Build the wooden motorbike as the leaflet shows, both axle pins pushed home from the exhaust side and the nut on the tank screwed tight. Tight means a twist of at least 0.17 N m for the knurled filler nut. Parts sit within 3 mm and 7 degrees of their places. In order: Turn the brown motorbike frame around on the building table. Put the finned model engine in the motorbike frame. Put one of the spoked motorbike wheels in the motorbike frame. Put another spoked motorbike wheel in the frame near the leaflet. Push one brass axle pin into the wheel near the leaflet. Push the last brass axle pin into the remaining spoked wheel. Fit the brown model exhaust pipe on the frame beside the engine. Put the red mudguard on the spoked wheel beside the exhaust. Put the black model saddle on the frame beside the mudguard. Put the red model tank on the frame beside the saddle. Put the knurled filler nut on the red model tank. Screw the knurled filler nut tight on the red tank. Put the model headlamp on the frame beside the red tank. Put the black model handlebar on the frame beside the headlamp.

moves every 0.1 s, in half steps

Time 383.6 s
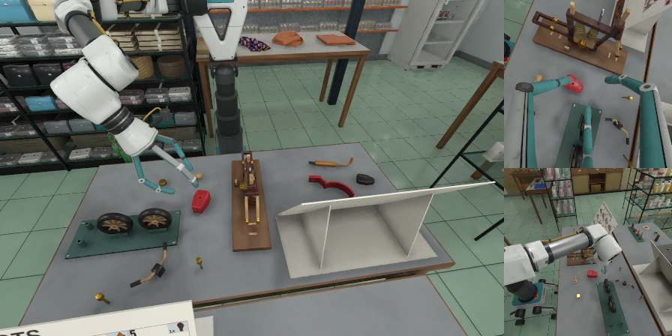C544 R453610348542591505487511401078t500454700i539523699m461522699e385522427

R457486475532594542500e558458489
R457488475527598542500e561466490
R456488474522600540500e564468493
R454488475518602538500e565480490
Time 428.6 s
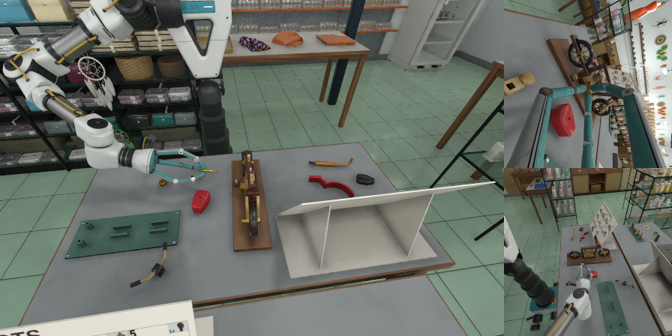C544 R460626376597524504518439423008t500491700i509506700m490506700e325568425

R564564618537502467500e529600550
R556562595527502479500e532598555
R550544564514500488500e532578546
R548526538506500494500e528554526
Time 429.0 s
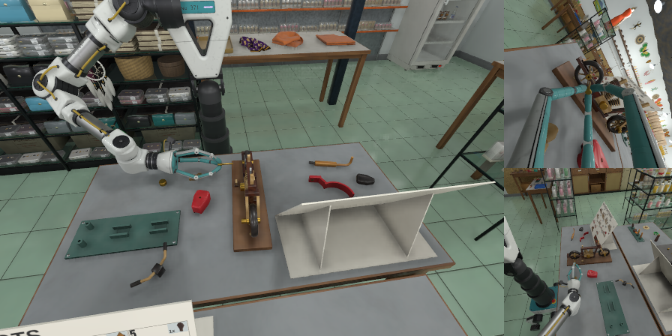C544 R470635391599511506510450414008t500491700i509506700m490506700e330583433

R535510515e518528508
Re507512501
R508500502
hold
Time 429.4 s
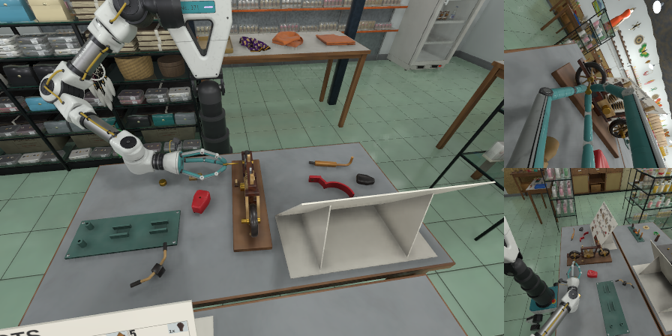C544 R473636392599510506510450414008t500491700i509506700m490506700e333587433

hold
hold
R511496503
R520494503
R522496504
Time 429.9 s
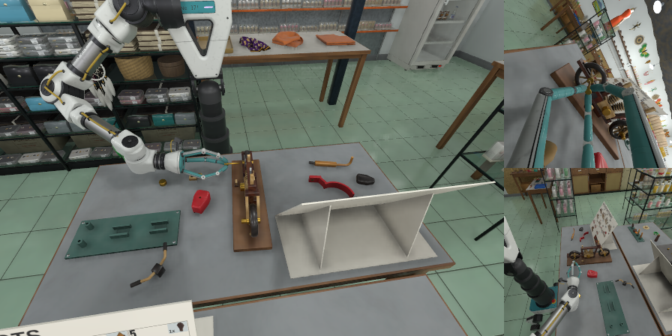C544 R474635392599510506510450414008t500491700i509506700m490506700e333588433

R517498502
R512500501
R511498499
R512498501
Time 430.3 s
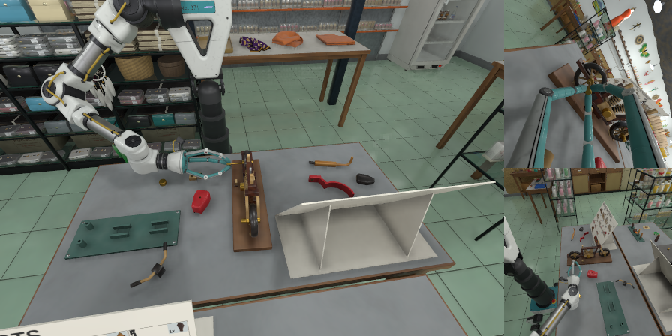C544 R476635392599510506510450414008t500491700i509506700m490506700e335589432

R510498501
hold
R504498503
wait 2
R511498503
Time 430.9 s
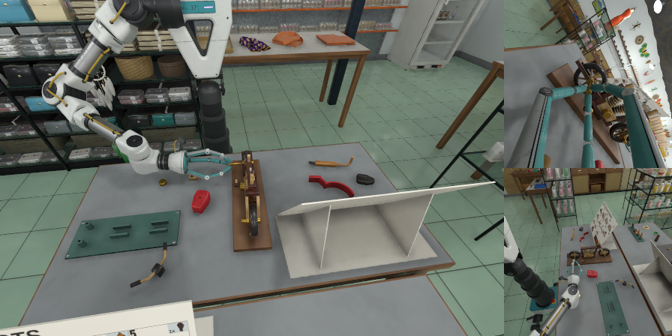C544 R477636392599510506510450414008t500491700i509506700m490506700e335589432

R518498504
R523498506
R525498505
R525498505
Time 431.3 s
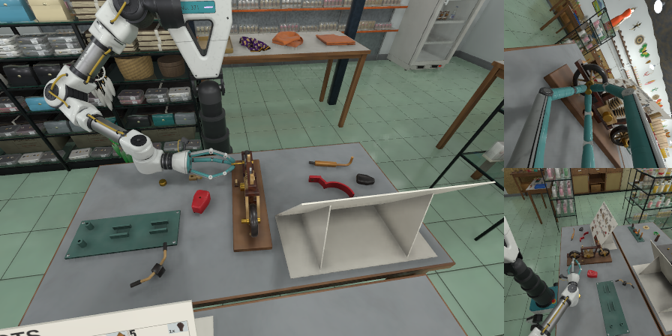C544 R481636393599510506510450414008t500491700i509506700m490506700e337590431

R525496505
R518498504
R514498504
R511498503
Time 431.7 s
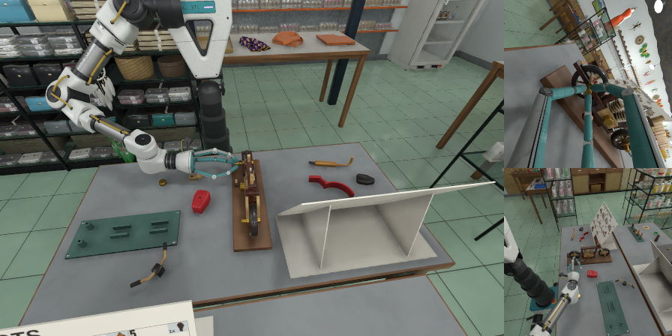C544 R484636393599510506510450414008t500491700i509506700m490506700e338591429

R511498503
R511498503
R510498501
hold
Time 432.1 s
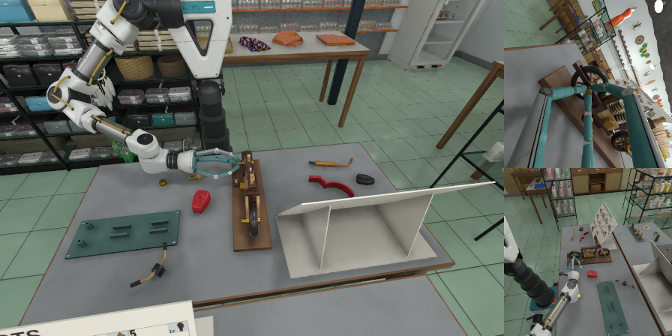C544 R485635393599510506510450414008t500491700i509506700m490506700e339592429

hold
hold
R502498504
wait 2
R506498503
R511498503
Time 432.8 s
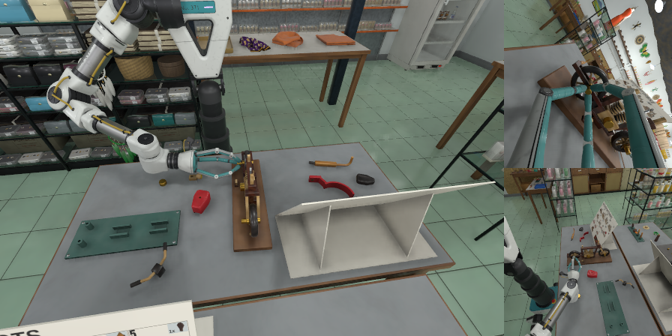C544 R486635393599510506510450414008t500491700i509506700m490506700e339592429

R513498502
R513498502
hold
hold
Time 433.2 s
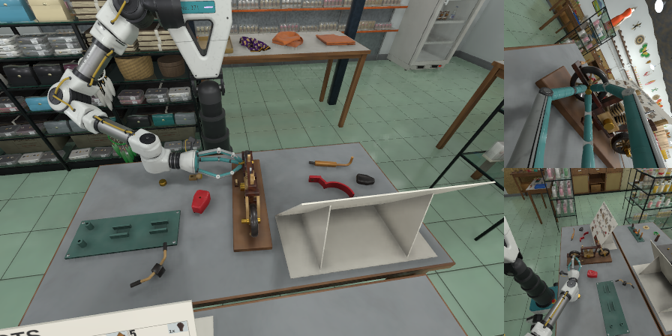C544 R487635393599510506510450414008t500491700i509506699m491506700e340592428

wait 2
Rt500491499i510506500m490506500
Rt500494497i510506499
Rt500494497i510506499m490506499
Rt500492500i504502500m496502500
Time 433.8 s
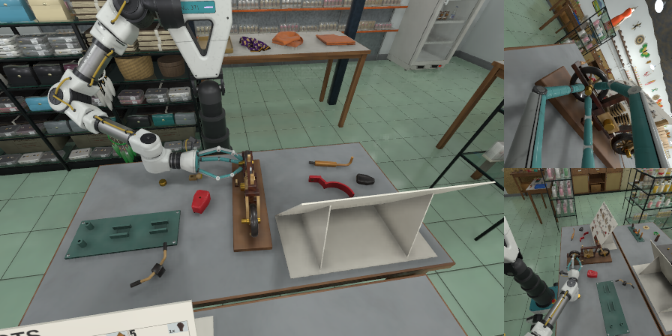C544 R487635393599510506510450414027t500485697i519511698m481511699e341592428

Rt500494502i499499501m501499500
Rt500498503
Ri498498501
hold
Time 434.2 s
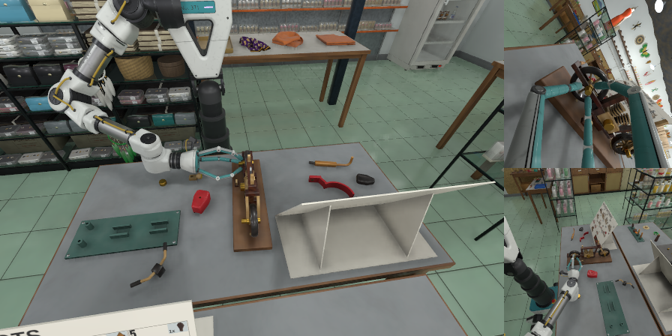C544 R487635393599510506510450414028t500480700i518510700m482510699e341592428

hold
hold
R487496500
R473494501
R463488499
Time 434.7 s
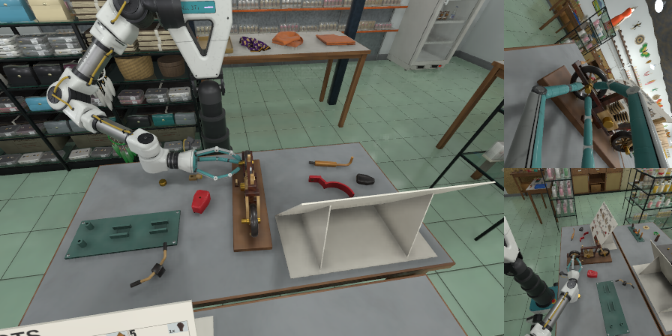C544 R484635393599510506510450414027t500480700i517510700m482510699e339592429

R464478501e471472509
R468454499
R472436499
R482444501
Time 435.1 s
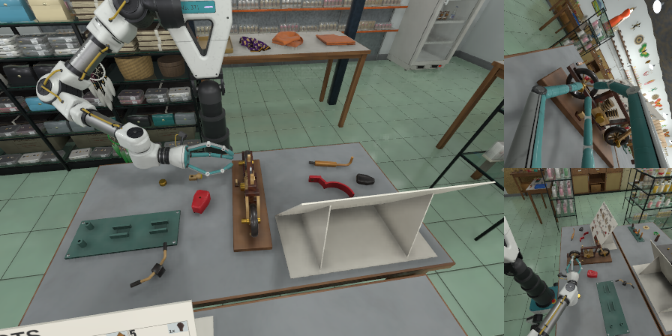C544 R479628393599510506510450414027t500480700i517510700m482510699e334586429

R490466503500498500500
R499488503
hold
hold
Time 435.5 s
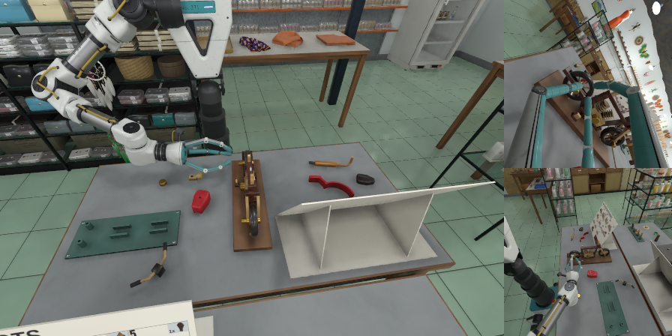C544 R478626393599510506511450414027t500480700i517510700m482510699e332583429

hold
Rt500496501i503502501m497502501
Rt500478505i519511505m481511505
Rt500454505i542525505m458524505
Rt500445500i555532499m446531500
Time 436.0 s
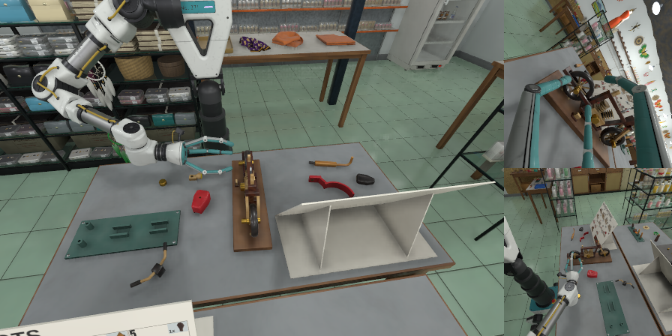C544 R478626393599510506511450414102t500443705i549529706m450529705e332583429

Rt500452495i544526494m456525495
Rt500471494
Rt500487497
hold
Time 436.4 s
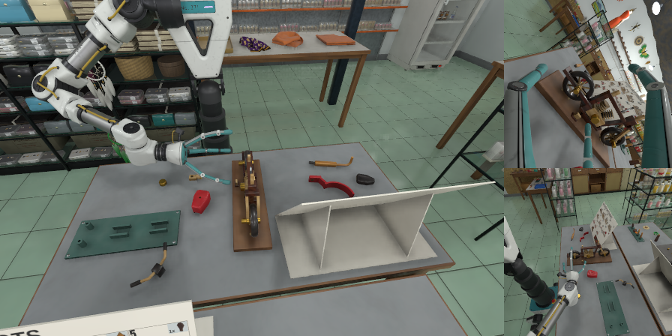C544 R478626393599510506511450414175t500404699i583548700m417548700e332583429

Ri501500500
R495476503t500507500i495497500m504498499
R481440503t500512500i490494500m509495499
R466404505t500512500i490494500m510495500
R460384506t500512500i491494500m510494500
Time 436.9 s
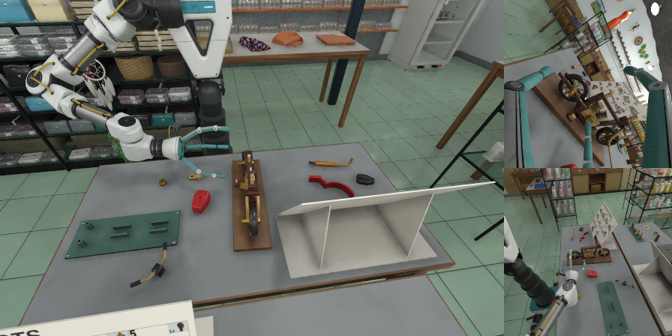C544 R475618393599511506511450414157t500416700i573542700m426543699e329578430

R457378505t500512500i490494500m511494500e445408512
R457376505t500512500i490495500m510494500
R466398505t500512500i490495500m510494500
R481436506t500512500i490494500m510494500
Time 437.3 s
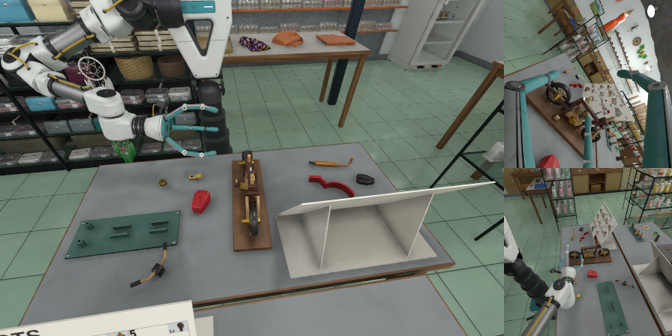C544 R468599393599511506511450414127t500432700i561536700m439535700e320563431

Rt500512500i491494500m510494500
R501492502t500512500i490494500m510494500
Rt500512500i490494500m511494500
Rt500512500i490494500m511494500
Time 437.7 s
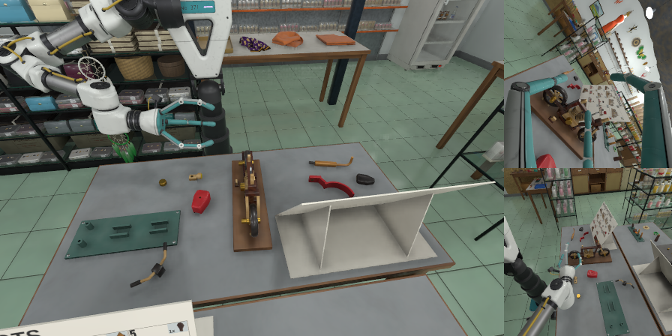C544 R467595394599511506511450414095t500448700i548528700m453527699e319561432

R504498503t500512493i490494500m510494500
Rt500512482i490494492m510494489
R505498502t500506487i489494483m510494480
Rt500504488i494497487m505497487
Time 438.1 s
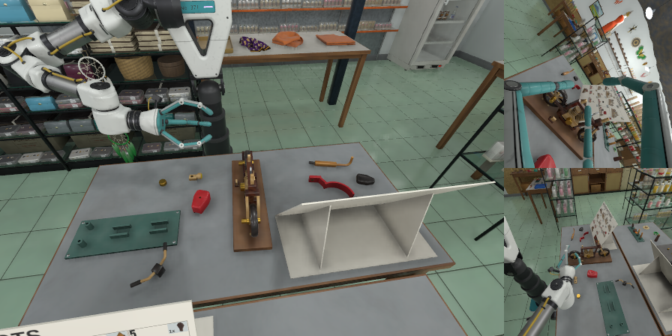C544 R467595394599510506511450414061t500464684i533519691m468518688e319561432

Rt500502494i497498487m502499490
Rt500505497i496498501m504497501
Rt500500499i500500496m500500497
hold
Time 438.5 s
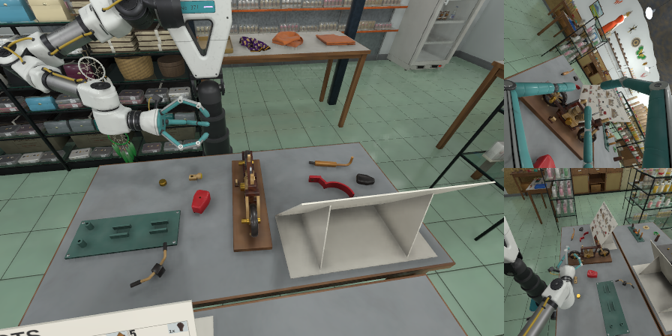C544 R467595393599510506511450414052t500468679i528516683m472516681e319562432

Rm498501497
hold
Ri500500499 B498504500
B495511500
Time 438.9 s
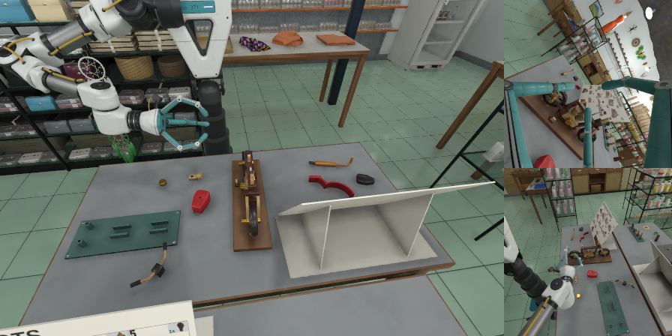C544 R467595393599510506511450414056t500466678i530517679m470517678e320562432

B492520500
B489528500
B485536501
B482543501
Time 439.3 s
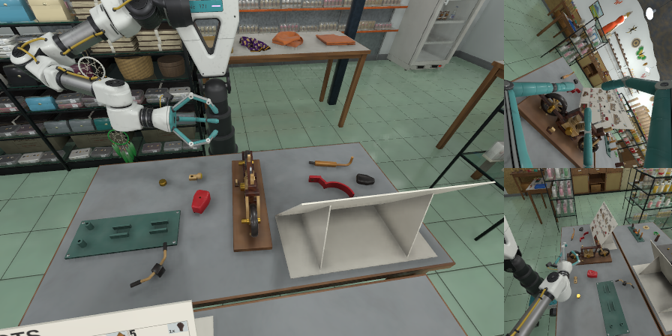C544 R476596399599510507511450414056t500466678i530517678m470517678e330562437

B479549501
B477554500
B474559500
B473563500
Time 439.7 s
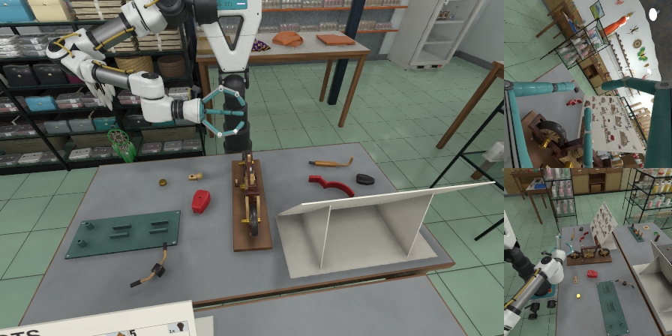C544 R494595410599510507511450414056t500466678i530517678m470517678e350562449

B472566501
B471568501
B470569501
B471569501
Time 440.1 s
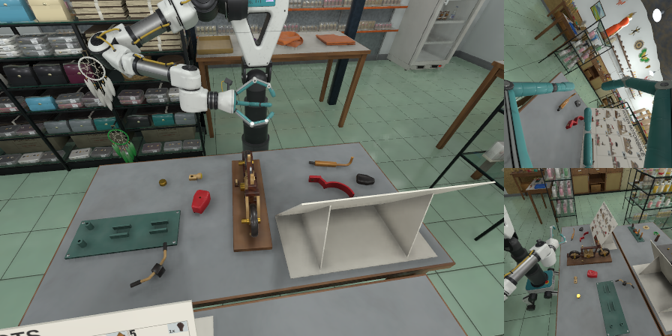C544 R523595428599510507511450414056t500466678i530517678m470517678e375562465

B472567501
B472565501
B473562501
B475558500
